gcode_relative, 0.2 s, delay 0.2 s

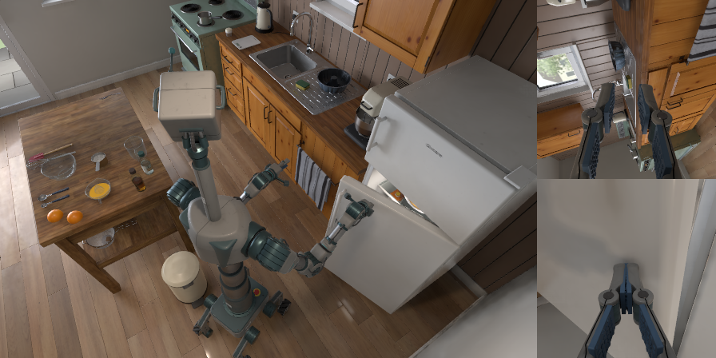R 624 -407 1040, 77 -14 -62, 61 -12 79, 0. L 561 67 1104, 97 -3 -26, -25 20 -95, 24. Base. Camera -381 -519 2358, 50 37 -78, 59 -81 -1

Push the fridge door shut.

T1 G91 G1 X34.1 Y-4.4 Z0.2 A0.0 B-0.4 C0.0 S0.3
T2 G91 G1 X0.3 Y-0.2 Z-0.1
